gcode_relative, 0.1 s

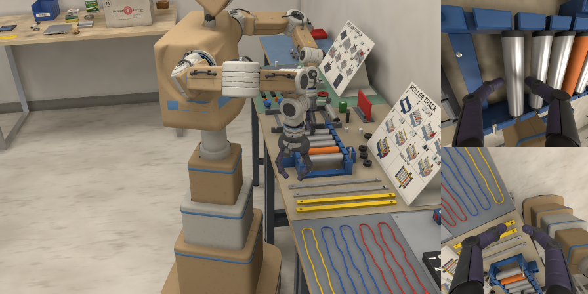R 342 -327 185, 0 0 -100, -98 18 0, 27, tips 0 -22 146, 0 21 147. L 358 198 53, 10 -33 -94, 29 -89 34, 36, tips 0 27 146, 0 -26 146. Base. Camera 458 -1535 995, -23 83 -50, 97 24 -5

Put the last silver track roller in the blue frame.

T1 G91 G1 X0.0 Y0.0 Z0.0 A0.0 B0.0 C0.0 S27.2
T2 G91 G1 X0.3 Y0.2 Z9.6 A0.0 B0.0 C0.0 S37.1
T2 M100 (thumb) 0.0 1.0 0.0
